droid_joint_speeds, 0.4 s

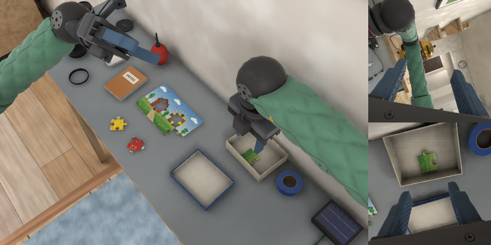R joints 102 46 -93 113 -81 92 -89, 700 -157 114, 0 0 -100, -40 -91 0, 50. L joints 56 41 -34 118 139 -45 15, 646 55 347, -15 -97 17, -48 22 85, 62. Torso joints 467. Base. Camera 286 -262 830, 45 30 -84, 49 -87 -5

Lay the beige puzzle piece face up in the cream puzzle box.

[0.05, 0.00, 0.05, 0.05, 0.07, 0.05, 0.06, 0.54, 0.00, 0.00, 0.00, 0.00, 0.00, 0.00, 0.00, 0.44, 0.000, 0.000, 0.000, 0.000]
